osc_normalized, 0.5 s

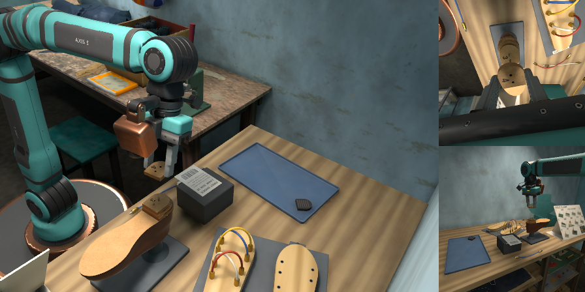R 615 164 263, 10 -23 -97, 92 40 0, 43. Camera 1149 -90 743, -64 49 -59, 59 81 3

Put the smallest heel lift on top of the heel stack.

[0.042, -0.153, -0.242, -0.008, -0.004, -0.097, 0.41]
